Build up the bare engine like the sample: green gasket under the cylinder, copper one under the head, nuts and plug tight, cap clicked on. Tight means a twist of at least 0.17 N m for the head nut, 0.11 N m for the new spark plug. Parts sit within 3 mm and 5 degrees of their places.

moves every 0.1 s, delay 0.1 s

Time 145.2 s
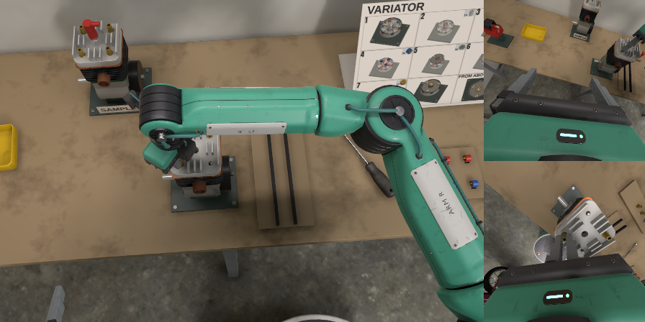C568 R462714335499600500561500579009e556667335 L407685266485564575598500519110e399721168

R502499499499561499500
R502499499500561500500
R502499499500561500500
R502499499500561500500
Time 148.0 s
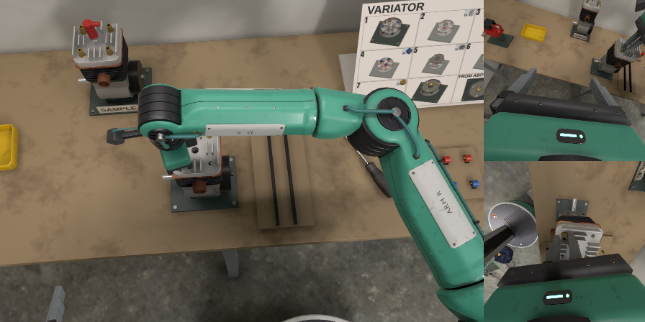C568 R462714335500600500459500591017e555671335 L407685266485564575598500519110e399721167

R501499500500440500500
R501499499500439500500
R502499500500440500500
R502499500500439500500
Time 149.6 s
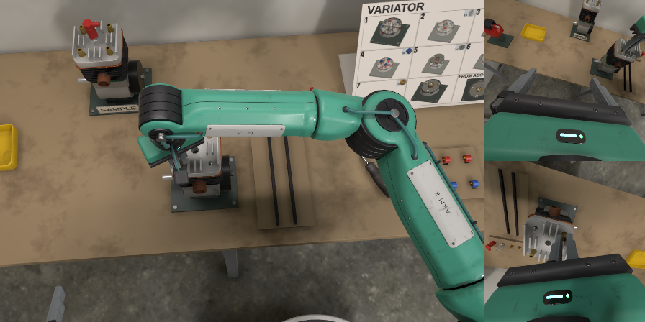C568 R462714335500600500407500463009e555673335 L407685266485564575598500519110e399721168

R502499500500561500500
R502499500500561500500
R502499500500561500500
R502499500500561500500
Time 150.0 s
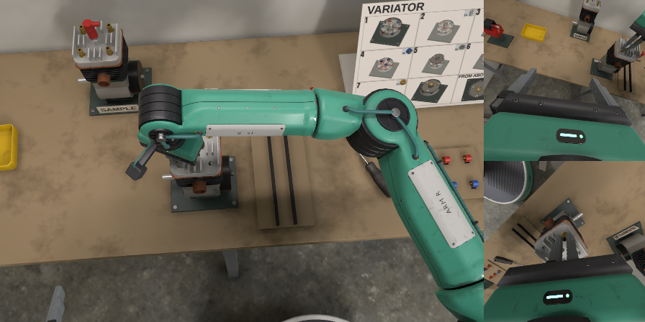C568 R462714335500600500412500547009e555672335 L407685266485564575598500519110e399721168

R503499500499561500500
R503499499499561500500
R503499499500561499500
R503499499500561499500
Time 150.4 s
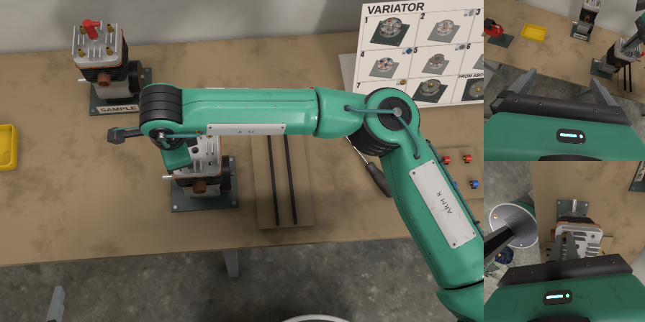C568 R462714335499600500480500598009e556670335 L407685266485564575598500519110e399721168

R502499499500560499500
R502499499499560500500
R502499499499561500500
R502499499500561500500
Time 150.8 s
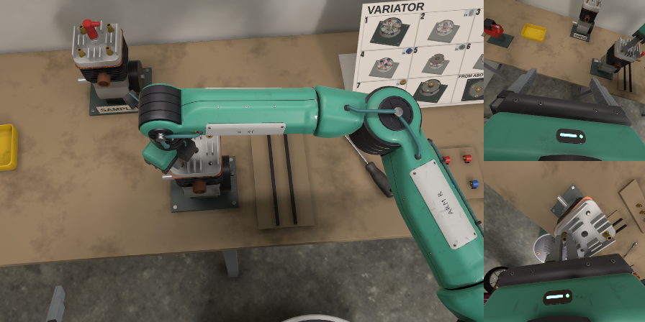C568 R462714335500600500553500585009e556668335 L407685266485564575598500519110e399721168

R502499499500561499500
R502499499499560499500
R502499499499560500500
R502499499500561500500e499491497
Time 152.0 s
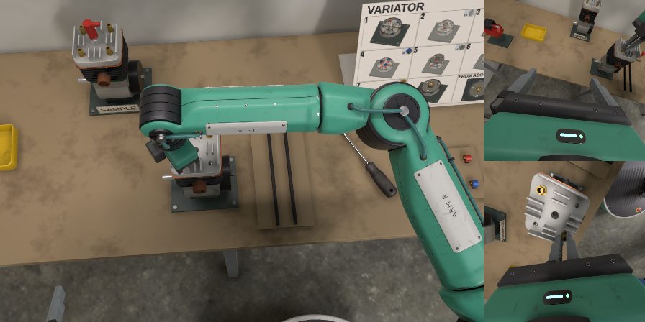C568 R462714335499600501558501418009e556662333 L407685266485564575598500519110e399721167

R502499499500475500500
R501499500500453500500
R501500500500441500500
R502499500500440500500
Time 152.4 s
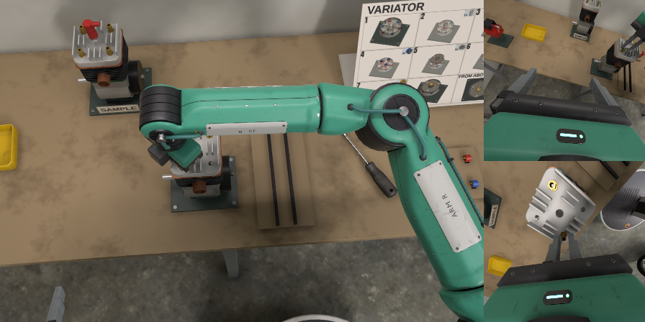C568 R462714335500600500581501442017e556663333 L407685266485564575598500519110e399721167

R502499500500439500500
R502499500500438500500
R501500499500439501500
R501499500500440501500
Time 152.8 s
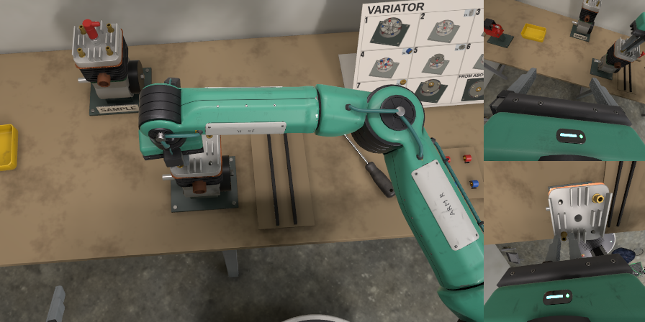C568 R462714335500600500597500525017e556667334 L407685266485564575598500519110e399721167

R502499500501439500500
R502499499501439500500
R502499499500439501500
R502499500500440501500
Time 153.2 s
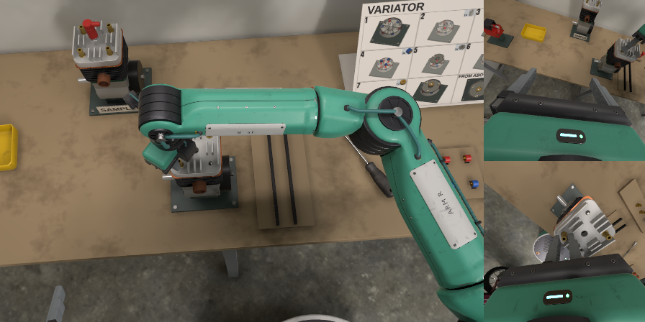C568 R462714335500600500543500590017e555669335 L407685266485564575598500519110e399721167

R502499500500440500500
R501499499500439500500
R501499499500439500500
R501499500500439500500e498502499
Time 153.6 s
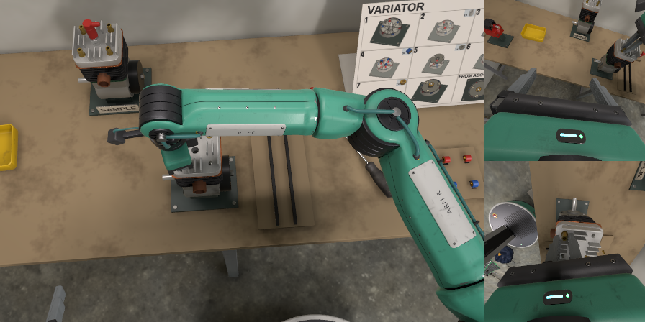C568 R462714335500600500459500591017e555671335 L407685266485564575598500519110e399721167

R502499500500439500500
R502499500500439500500
R502499500500440501500
R501499500500440501500
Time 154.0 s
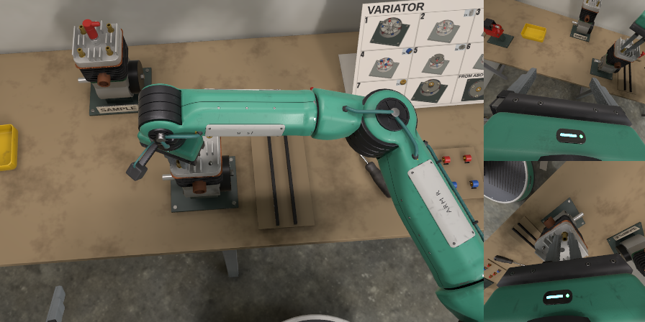C568 R462714335500600500404500527017e555672335 L407685266485564575598500519110e399721167

R502499500500439500500
R502499499500439500500
R501499499500439500500
R501499500500444500483
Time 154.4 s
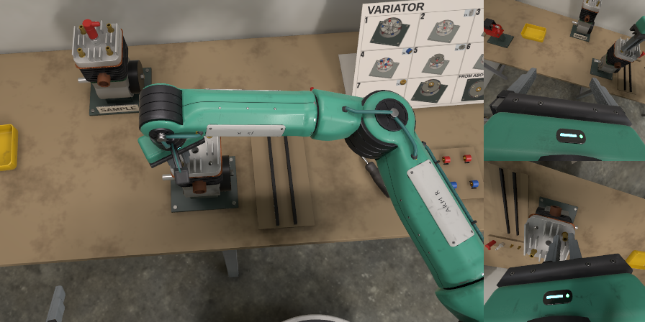C568 R462714335500600500418500443017e555674336 L407685266485564575598500519110e399721167

R501499500500464500500
R502499500500490500500
R502499500501522500500
R502499500500546500500
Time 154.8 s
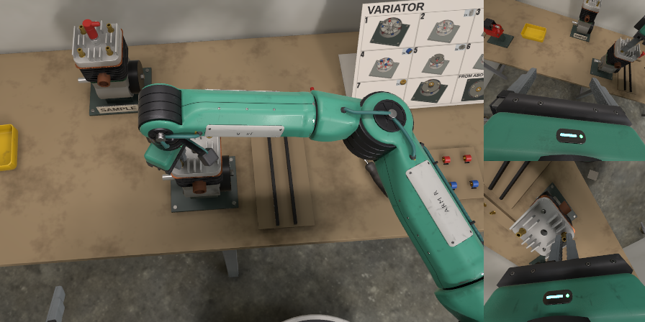C568 R462714335500600500456500410009e554675335 L407685266485564575598500519110e399721167

R502499500500558500500
R502499500500560500500
R502499500500561500500
R502499500500561500500
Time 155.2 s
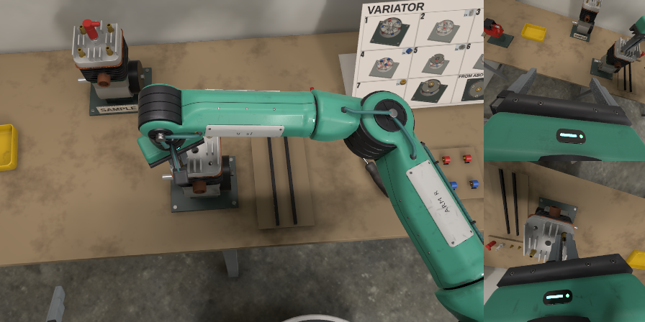C568 R462714335500600500407500463009e554674335 L407685266485564575598500519110e399721167

R502499500500561500500e498493498
R502499500500561500500
R502499500500560500500
R503499500500561499500
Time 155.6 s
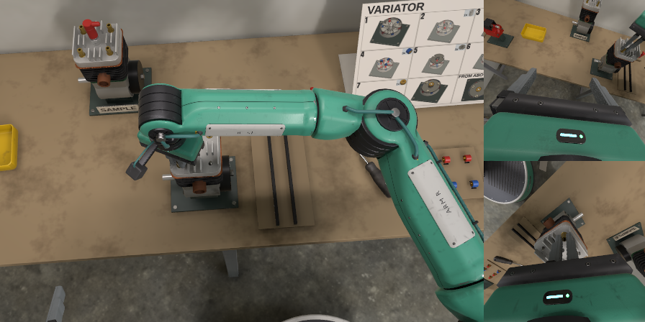C568 R462714335500600500412500547009e555672335 L407685266485564575598500519110e399721167

R503499500500561499500
R503499500500561499500
R503499499500561500500
R503499499500560500500
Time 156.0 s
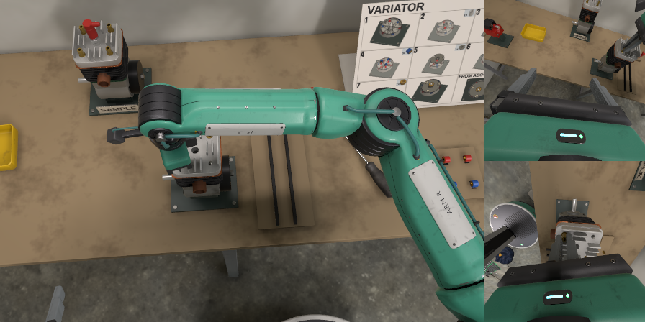C568 R462714335500600500480500598009e555670335 L407685266485564575598500519110e399721167

R503499499500561499500
R503499499499561499500
R503499499499561499500
R502499499500560500500
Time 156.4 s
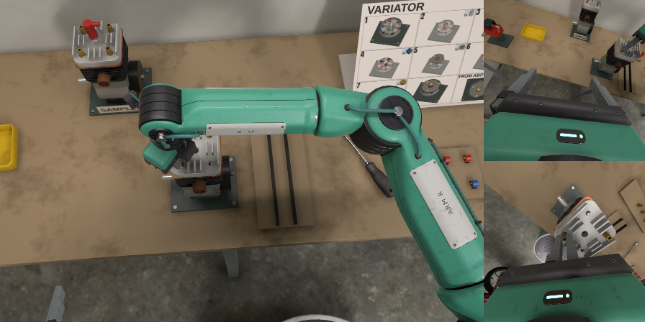C568 R462714335500600500562500578009e556668335 L407685266485564575598500519110e399721167

R502499499500561499500
R502499499500561499500
R502499499500561500500
R502499499500560500500
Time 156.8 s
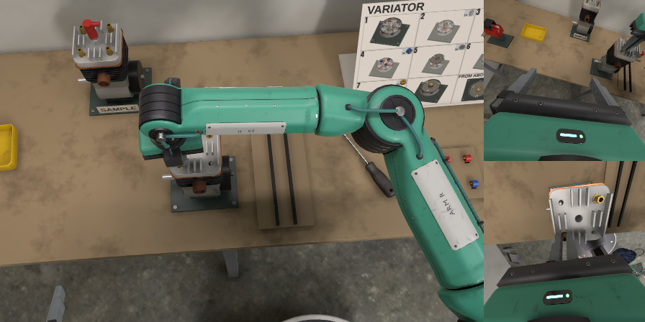C568 R462714335500600500600500503009e556666334 L407685266485564575598500519110e399721167

R502499499499561500500
R502499499499557500500
R502499499500537500500
hold
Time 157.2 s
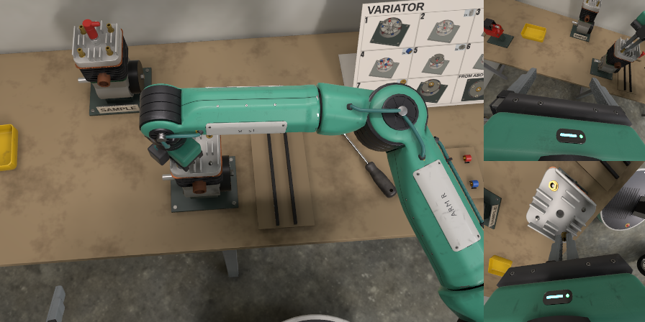C568 R462714335499600500568501427009e556663334 L407685266485564575598500519110e399721167

hold
R502499499500500500500
hold
R502499499500500500514
R502499499500500500508
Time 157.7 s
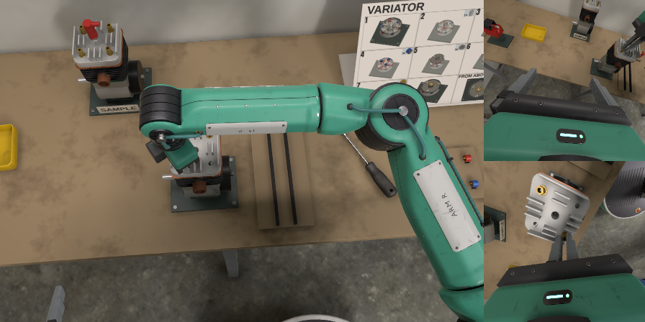C568 R462714335499600501558501419009e556663333 L407685266485564575598500519110e399721167

R502499499500497500500
R501499500500476500500
R501499500500453500500e497504500
R501500500500441500500
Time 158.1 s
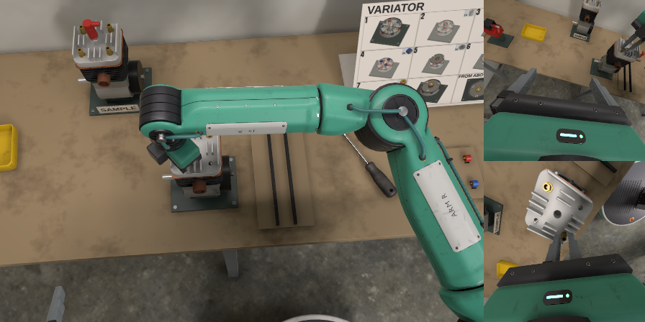C568 R462714335500600500575500433017e556663334 L407685266485564575598500519110e399721167

R502499500500439500500
R502499500500439500500
R502499500500439501500
R502500499500439501500
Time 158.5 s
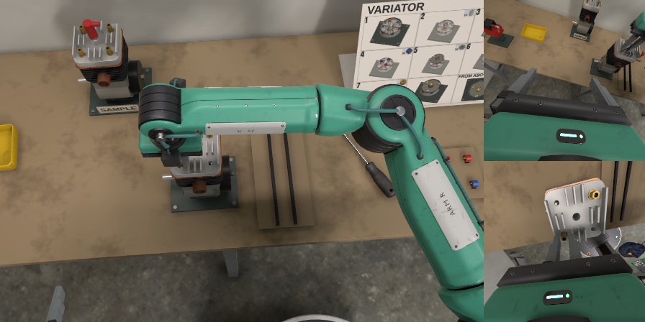C568 R462714335500600500599500514017e556666334 L407685266485564575598500519110e399721167

R502499500500440501500
R501499499501439500500
R501499500501439500500
R501499499500439500500
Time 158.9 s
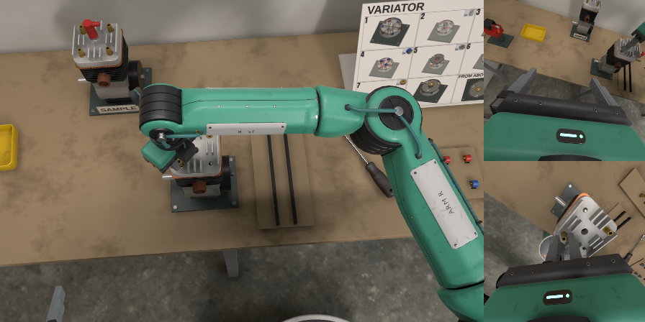C568 R462715335500600500553500585017e556669335 L407685266485564575598500519110e399721167

R502499500500440501500
R502499500500439501500
R502499500500438500500
R501499499500439500500
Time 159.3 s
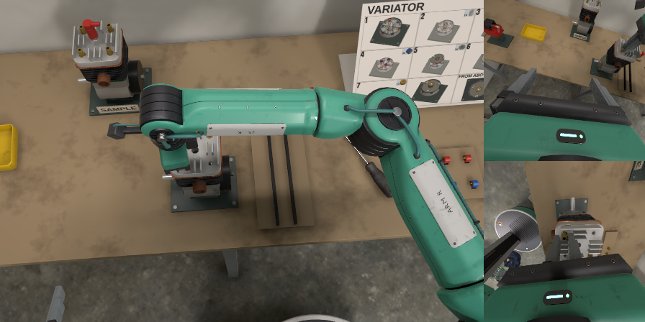C568 R462714335500600500470500595017e555671335 L407685266485564575598500519110e399721167

R501499499500439500500
R502499500500439500500
R502499500500439500500
R502499500500439501500
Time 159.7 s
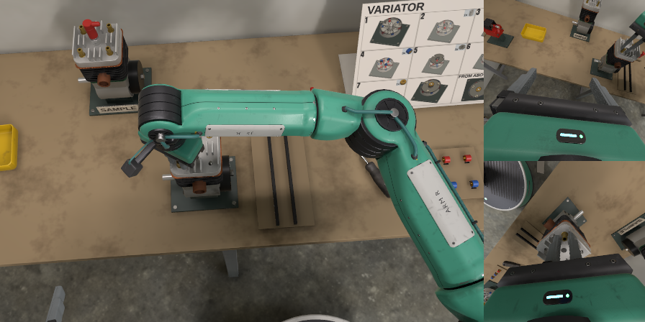C568 R462714335501600500412500548017e555673335 L407685266485564575598500519110e399721167

R502499499500439501500
R502499500500439500500
R501500500500439500500
R501499499500439500500
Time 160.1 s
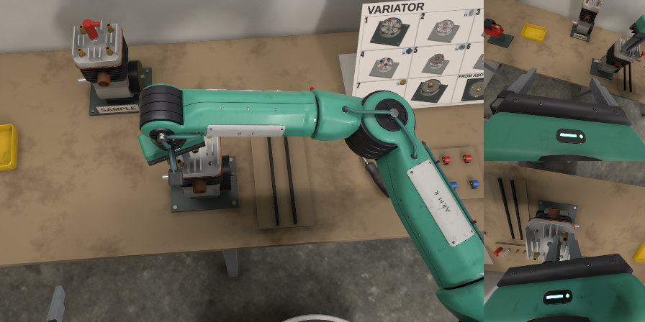C568 R462714335500600500412500453017e555674336 L407685266485564575598500519110e399721167

R501499499500443500483
R502499500501463500500
R502499500500489500500
R502499500500521500500
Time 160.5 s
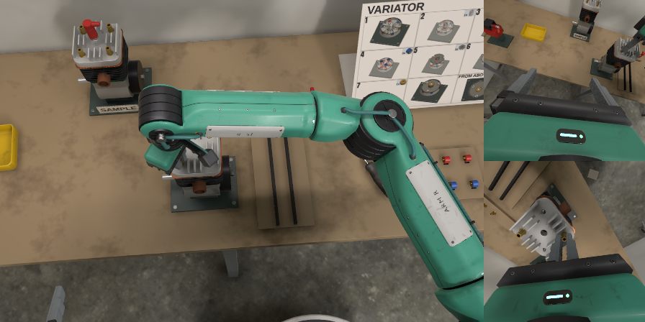C568 R462714335500600500457500410009e554675336 L407685266485564575598500519110e399721167

R502499500500544500500e500497499
R502499500500555500500
R502499500500557500500
R502499500500558500500
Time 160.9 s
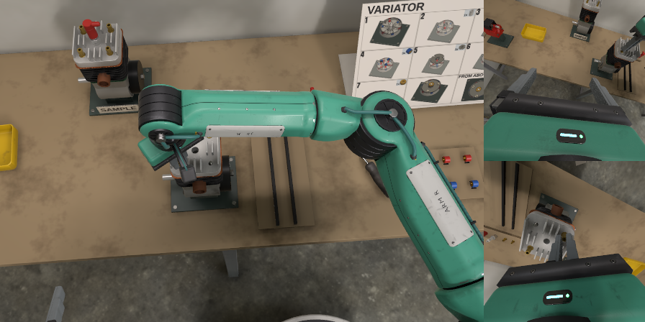C568 R462714335500600500419500441009e554674336 L407685266485564575598500519110e399721167

R502499500500558500500
R502499500500558500500
R502499500500559500500
R502499500500558500500
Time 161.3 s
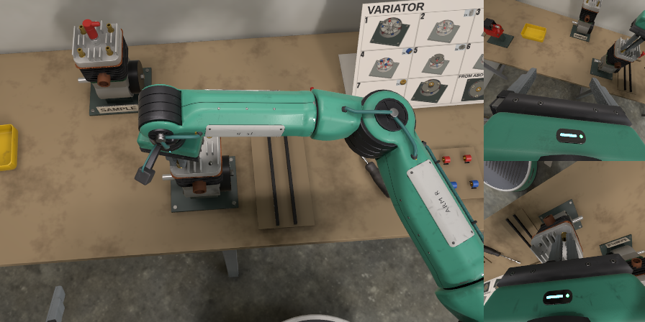C568 R462714335500600500405500530009e555673335 L407685266485564575598500519110e399721167

R503499500500558500500
R503499500500558500500e498493498
R503499500500558499500
R503499500500558499500
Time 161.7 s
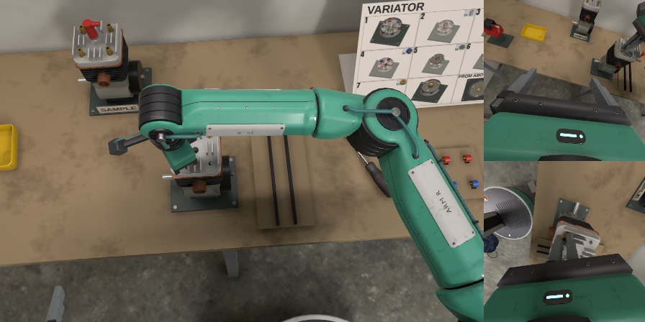C568 R462715335500600500458500591009e555672335 L407685266485564575598500519110e399721167

R503499500500558500500
R503499499500558500500
R503499499500558500500
R503499499499557499500
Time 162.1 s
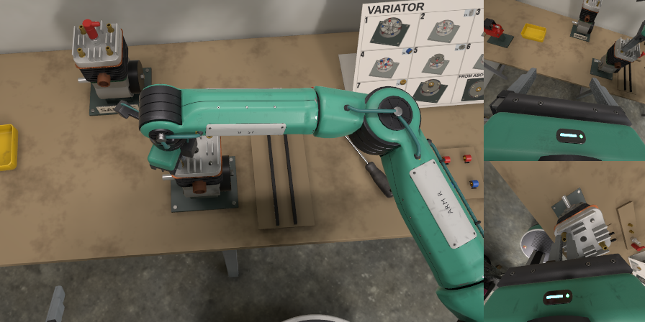C568 R462715335499600500538500592009e556669335 L407685266485564575598500519110e399721167

R503499499499558499500
R503499499499558499500
R503499499500558500500
R502499499500558500500
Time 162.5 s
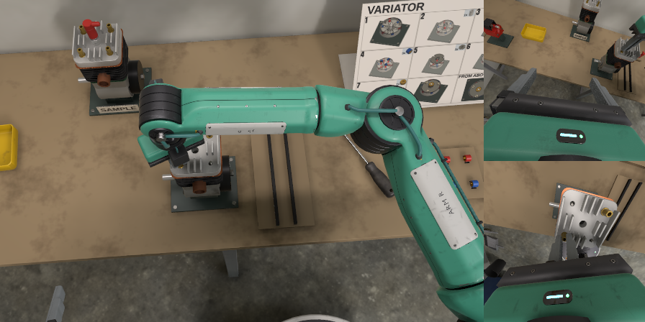C568 R462715335500600500594500534009e556668335 L407685266485564575598500519110e399721167

R502499499500558500500
R502499499499558499500
R502499499499554500500
R502499499500535500500
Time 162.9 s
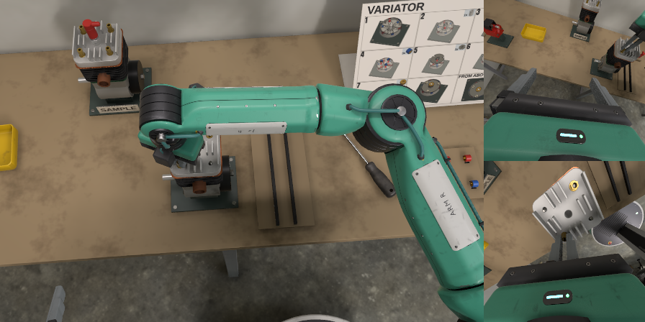C568 R462715335500600500589500454009e556665334 L407685266485564575598500519110e399721167

R502499499500514500500
hold
hold
R502499499500505500500
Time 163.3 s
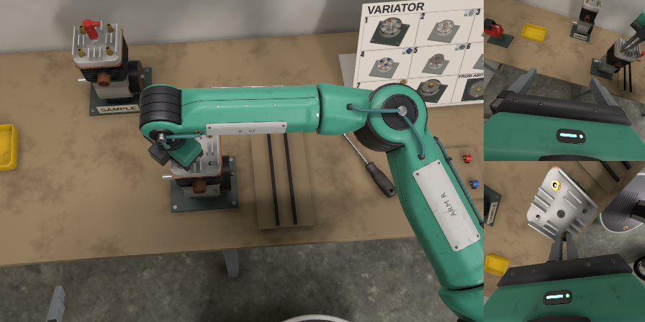C568 R462715335500600500577501437009e556664334 L407685266485564575598500519110e399721167

R502499499500509500500
R502499499500512500500
R502499499500512500500
R502499499500512500500
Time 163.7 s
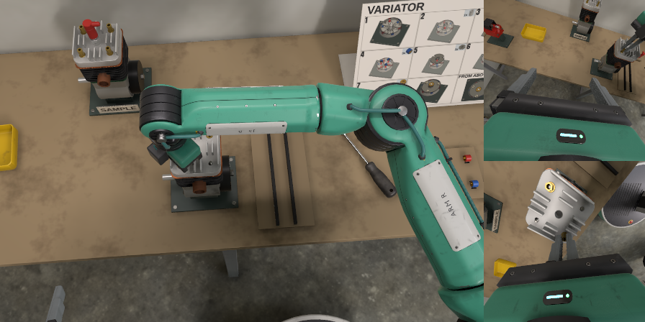C568 R462715335500600501570501429009e556664334 L407685266485564575598500519110e399721167

R502499499499512500500
R502499499499512500500
R502499499500511500500
R502499499500508500500
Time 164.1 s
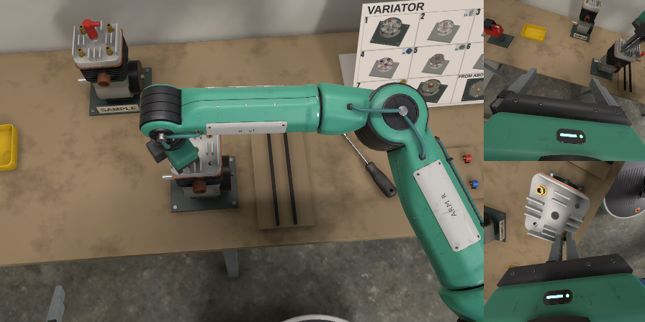C568 R462715335499600500556501417009e556663334 L407685266485564575598500519110e399721167

hold
hold
R502499499500503500500
R502499499500506500500
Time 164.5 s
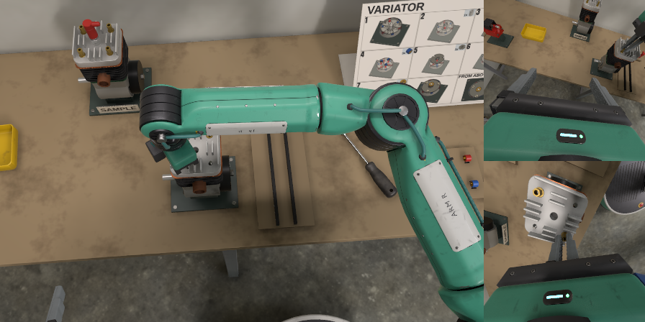C568 R462715335499600501552501415009e556663333 L407685266485564575598500519110e399721167

R502499499500508500500
R502499499499508500500
hold
hold
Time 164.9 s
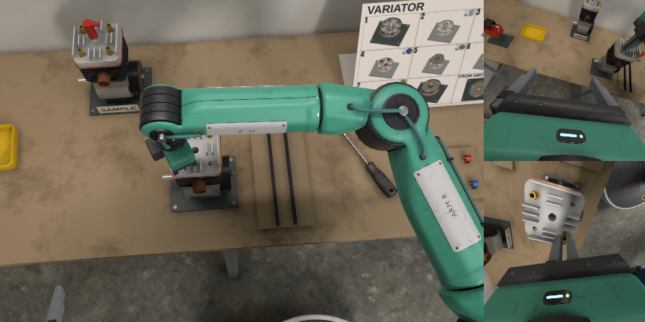C568 R462715335499600500544500410009e556663333 L407685266485564575598500519110e399721167

R502499499500501500517
hold
hold
hold
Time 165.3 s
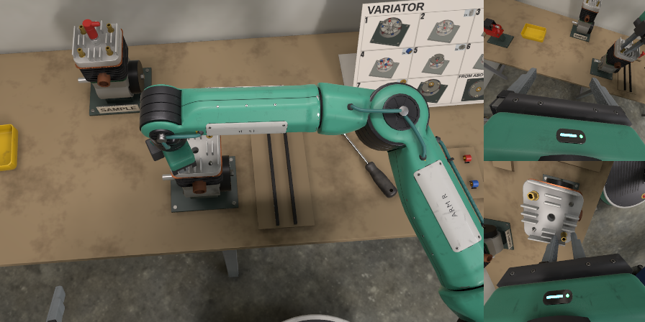C568 R462715335500600500543500410026e556663333 L407685266485564575598500519110e399721167

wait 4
R501498500
R501490501500499500500
R501482504500496500500
R501480519500483500500
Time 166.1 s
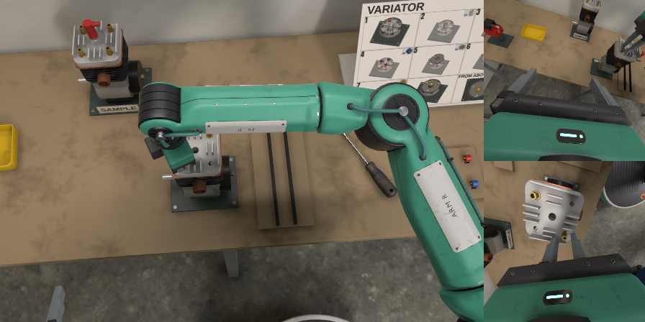C568 R462712335500600500544500410026e556662333 L407685266485564575598500519110e399721167

R502484535500468500500
R506491546500459500500
R511498549500455501500
R519507547501453501500
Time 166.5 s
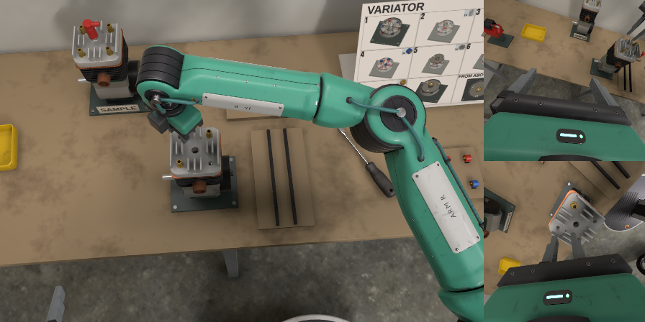C568 R463707350500600499579499439026e555662332 L407685266485564575598500519110e399721167

R526514543501453501500
R531520538501454501500
R533525535501453500500
R534527532501453500500
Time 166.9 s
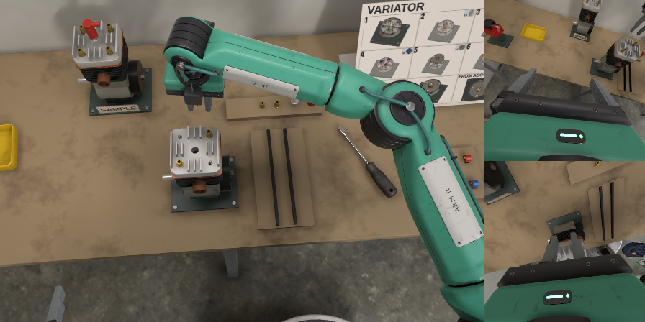C568 R474714367500600500600500502026e561668337 L407685266485564575598500519110e399721167

R534529530500454500500e524515511
R534530528500454501500
R533530526500454501500
R533532526501454500500
